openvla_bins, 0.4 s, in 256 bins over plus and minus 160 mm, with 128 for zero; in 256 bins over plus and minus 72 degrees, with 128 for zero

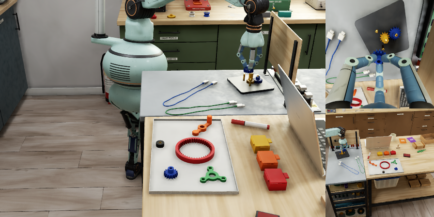R 360 -177 1637, 0 88 48, 82 28 -50, 12, tips 0 -16 145, 11 6 145, -12 6 145. Base. Camera 1621, 0 -88 -48

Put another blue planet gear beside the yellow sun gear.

135 128 126 128 128 128 0 128 128 128 128 128 128 128 128 128 128 128 128
